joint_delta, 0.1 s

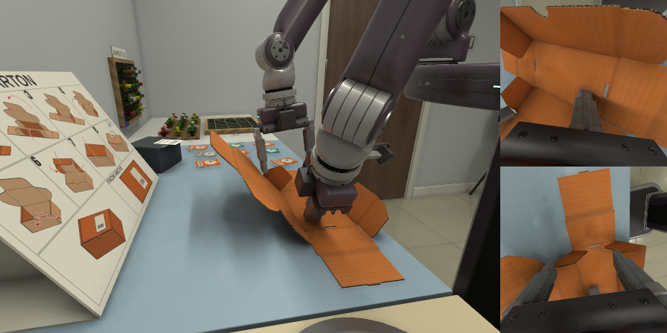R joints -11 37 45 62 9 43 -84, 469 -85 72, -13 8 -99, -99 2 13, 94. L joints -5 44 49 64 56 35 -47, 460 45 15, -2 -48 -88, 4 88 -48, 0. Torso joints 710. Base. Camera 640 441 258, -16 -93 -34, -99 17 -2

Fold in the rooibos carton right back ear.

R495456530540504455498499 L497513501491503492498500 T499 B500500500
